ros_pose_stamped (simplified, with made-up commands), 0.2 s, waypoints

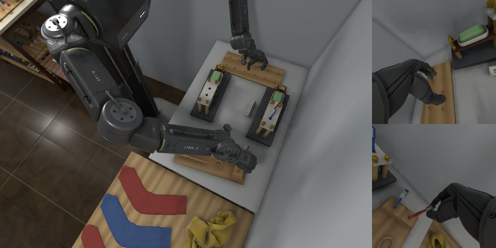R 669 -220 206, 0 1 -100, 99 17 0, 3, tips 13 27 105, 14 50 106, 5 37 56, -8 33 51, -18 33 46. L 554 269 122, 0 0 -100, -87 -50 0, 50, tips 12 -8 105, 20 -71 105, 5 -71 106, -8 -34 55, -18 -32 50. Base. Camera 613 -443 978, -25 32 -92, 88 46 -8
right_pose: {position: {x: 0.6695, y: -0.2198, z: 0.2062}, orientation: {x: -0.643, y: -0.766, z: -0.003, w: 0.001}}
right_gripper: {position: 0.0033}
right_thumb: {thumb_x: 0.0126, thumb_y: 0.0271, thumb_z: 0.1045}
right_index: {index_x: 0.0137, index_y: 0.0495, index_z: 0.1059}
right_middle: {middle_x: 0.0052, middle_y: 0.0366, middle_z: 0.0563}
right_ring: {ring_x: -0.0082, ring_y: 0.0335, ring_z: 0.0506}
right_little: {little_x: -0.0179, little_y: 0.0331, little_z: 0.0459}
left_pose: {position: {x: 0.5544, y: 0.2688, z: 0.1218}, orientation: {x: 0.865, y: -0.502, z: 0.003, w: 0.000}}
left_gripper: {position: 0.0503}
left_thumb: {thumb_x: 0.0125, thumb_y: -0.0078, thumb_z: 0.1046}
left_index: {index_x: 0.0195, index_y: -0.0707, index_z: 0.1051}
left_middle: {middle_x: 0.0049, middle_y: -0.0706, middle_z: 0.1056}
left_ring: {ring_x: -0.0080, ring_y: -0.0341, ring_z: 0.0554}
left_little: {little_x: -0.0179, little_y: -0.0324, little_z: 0.0496}
base: {forward: 0.0000, left: 0.0000, turn_left: 0.000}

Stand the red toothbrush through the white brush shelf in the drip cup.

right_pose: {position: {x: 0.6159, y: -0.1632, z: 0.2835}, orientation: {x: -0.643, y: -0.766, z: -0.003, w: 0.002}}
right_gripper: {position: 0.0000}
right_thumb: {thumb_x: 0.0138, thumb_y: 0.0351, thumb_z: 0.1026}
right_index: {index_x: 0.0146, index_y: 0.0422, index_z: 0.1037}
right_middle: {middle_x: 0.0051, middle_y: 0.0365, middle_z: 0.0561}
right_ring: {ring_x: -0.0083, ring_y: 0.0337, ring_z: 0.0505}
right_little: {little_x: -0.0179, little_y: 0.0341, little_z: 0.0449}
left_pose: {position: {x: 0.5550, y: 0.2694, z: 0.1218}, orientation: {x: 0.863, y: -0.505, z: -0.001, w: -0.004}}
left_gripper: {position: 0.0504}
left_thumb: {thumb_x: 0.0125, thumb_y: -0.0076, thumb_z: 0.1044}
left_index: {index_x: 0.0195, index_y: -0.0709, index_z: 0.1051}
left_middle: {middle_x: 0.0049, middle_y: -0.0708, middle_z: 0.1056}
left_ring: {ring_x: -0.0081, ring_y: -0.0341, ring_z: 0.0549}
left_little: {little_x: -0.0177, little_y: -0.0324, little_z: 0.0496}
base: {forward: -0.0008, left: 0.0006, turn_left: 0.000}
